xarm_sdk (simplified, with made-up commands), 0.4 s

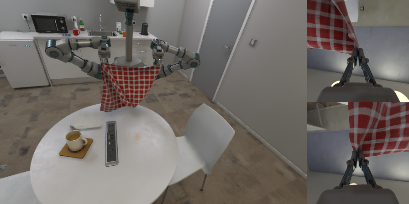R 363 -164 1218, 95 -1 -32, 1 100 0, 4. L 366 187 1222, 95 0 -32, 0 100 0, 3. Base. Camera 1241 -57 1562, -79 20 -57, 18 98 10
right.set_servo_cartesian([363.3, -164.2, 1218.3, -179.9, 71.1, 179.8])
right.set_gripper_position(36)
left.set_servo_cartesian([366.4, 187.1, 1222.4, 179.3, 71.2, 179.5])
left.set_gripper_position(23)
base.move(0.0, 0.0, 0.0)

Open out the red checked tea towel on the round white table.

right.set_servo_cartesian([301.0, -164.0, 1300.8, -183.7, 84.4, 175.7])
right.set_gripper_position(0)
left.set_servo_cartesian([305.3, 187.5, 1304.2, 175.4, 84.1, 175.6])
left.set_gripper_position(46)
base.move(-0.1, -0.2, 0.0)
